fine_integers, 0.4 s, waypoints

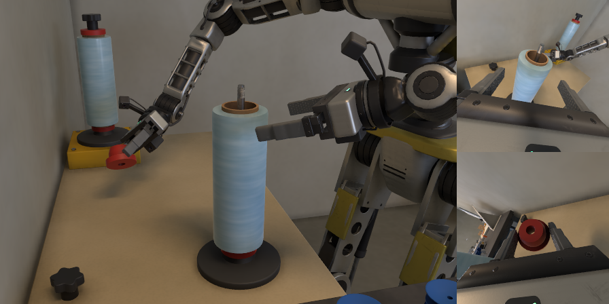R 561 -290 120, 77 58 -27, 34 -73 -60, 62. L 413 80 281, 48 -82 -31, -85 -52 6, 110. Base. Camera 787 581 470, -46 -81 -36, -87 49 0
56141,-28994,11964,-20455,229,-12250,6212,41293,8049,28070,18957,-10067,13228,10975,0,0,0

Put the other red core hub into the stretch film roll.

53941,-25415,16503,-16122,3179,-9617,4820,40914,7198,35022,21730,-9577,11202,9578,-2,0,0
